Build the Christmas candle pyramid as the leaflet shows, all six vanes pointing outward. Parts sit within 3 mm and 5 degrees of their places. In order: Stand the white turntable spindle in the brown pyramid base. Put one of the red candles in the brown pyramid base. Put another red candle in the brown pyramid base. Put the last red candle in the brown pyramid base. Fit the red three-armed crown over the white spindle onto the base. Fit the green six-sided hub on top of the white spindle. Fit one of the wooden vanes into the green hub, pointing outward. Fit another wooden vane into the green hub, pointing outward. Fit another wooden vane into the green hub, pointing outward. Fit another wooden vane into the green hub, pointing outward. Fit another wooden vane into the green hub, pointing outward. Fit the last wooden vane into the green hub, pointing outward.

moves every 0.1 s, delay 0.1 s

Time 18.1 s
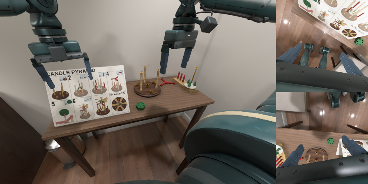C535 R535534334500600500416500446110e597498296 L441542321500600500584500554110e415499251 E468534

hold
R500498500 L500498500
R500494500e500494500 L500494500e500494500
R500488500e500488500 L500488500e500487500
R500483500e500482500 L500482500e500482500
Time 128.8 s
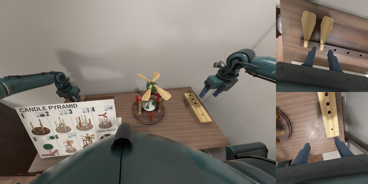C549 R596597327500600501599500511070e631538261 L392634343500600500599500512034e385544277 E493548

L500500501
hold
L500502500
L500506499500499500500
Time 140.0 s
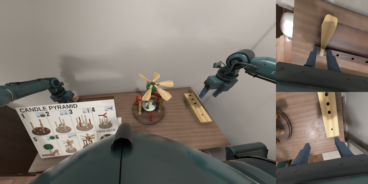C549 R596598327500600501599500511070e631538261 L378643341500600500599500515027e386550276 E493548

hold
hold
L500500500500500500480
hold
hold
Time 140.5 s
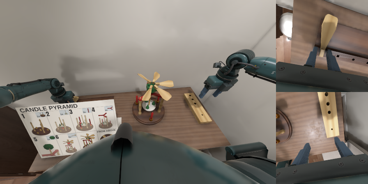C549 R596598327500600501599500511070e631538261 L378644341500600500599500515027e386551276 E493548

hold
hold
hold
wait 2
L500498499501500500500
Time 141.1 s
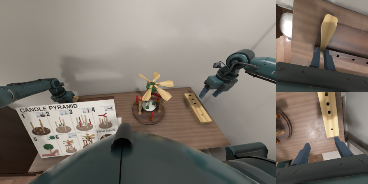C549 R596598327500600501599500511070e631538261 L378644341500600500599500515012e386551276 E493548

L500496499503500499500
L500490500
L503483500501498500500
L519473500500493501500
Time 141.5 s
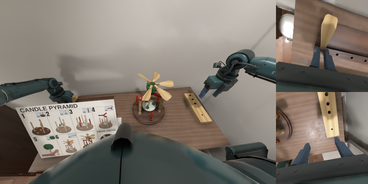C549 R596597327500600501599500511070e631538261 L378641341501600503599499515012e384549274 E493548

L535467498499488500500e495471498
L546467498499485500500
L550471498499483500500
L552474498499483500500
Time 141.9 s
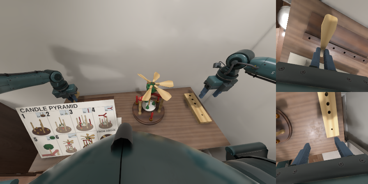C549 R596598327500600501599500511070e631538261 L394627340500600503594499533012e382538273 E493548

L552474498499482501500
L553474498499482501500e514482514
L553475499499482500500e518480516
L553476499500481500500
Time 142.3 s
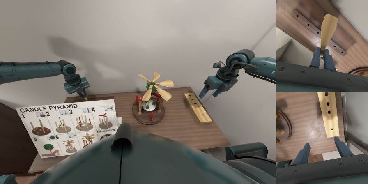C549 R596598327500600500599500511070e631538261 L418616340498600502582501557012e386530277 E493548

L553476499500481501500
L553476498500482501500
L553477498500482500500e527485517
L554477499500482500500e531484517
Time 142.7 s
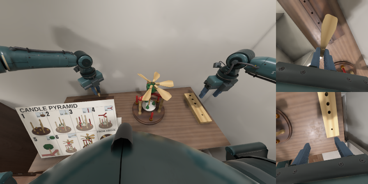C549 R596597327500600501599500511070e631538261 L442605339496600501563501578012e396523285 E493548

L553477499500482501500e534486517
L553477499500482501500e536486515
L552478499500482501500e537487513
L552478498501482500500e538488511
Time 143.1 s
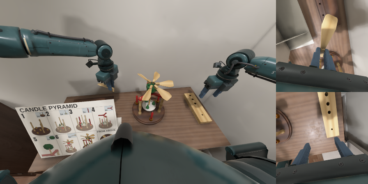C549 R596597327500600501599500511070e631538261 L465595339495600500539502592012e411516292 E493548

L551479499501483500500e540489509
L551480499501483501500
L551481498501483501500
L550482498501483501500
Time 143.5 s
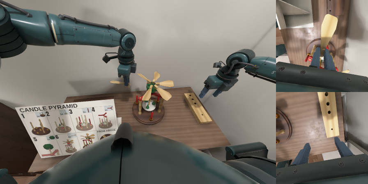C549 R596597327500600500599500511070e631538261 L488585338494600499513501599012e429512296 E493548

L549484499501483501500
L547490499501484500500e546499499
L541497499501487500500
L524503500501492500500
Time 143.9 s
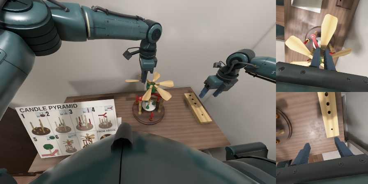C549 R596597327500600501599500511070e631538261 L509580337493600499488500599012e449511297 E493548

L507507500
L500505501500500500500
L499502500
hold
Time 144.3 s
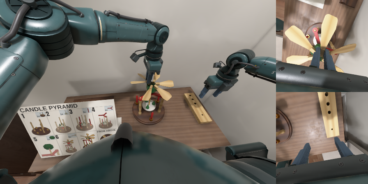C549 R596597327500600501599500511070e631538261 L513582337493600499484500599012e456513297 E493548

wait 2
L500501500500501500500
L500503499500502500500
L500505499
L499506500
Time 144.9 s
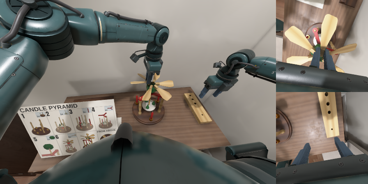C549 R596597327500600501599500511070e631538261 L513582337493600499485500599012e455513297 E493548

L500506500
L500506500
L500506500
L500505500
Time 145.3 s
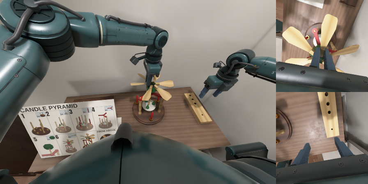C549 R596597327500600501599500511070e631538261 L513585337493600499486500599012e455514298 E493548

L500505500
L500504500
hold
hold
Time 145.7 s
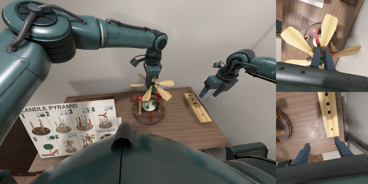C549 R596597327500600501599500511070e631538261 L513587337493600499486500599012e455515298 E493548

L499501500500500500510
L499501500500500500503
L500501500
hold
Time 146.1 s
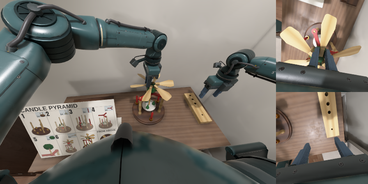C549 R596597327500600501599500511070e631538261 L513587337493600499486500599015e455515298 E493548

hold
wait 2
L500498500
L500495500
L500490500
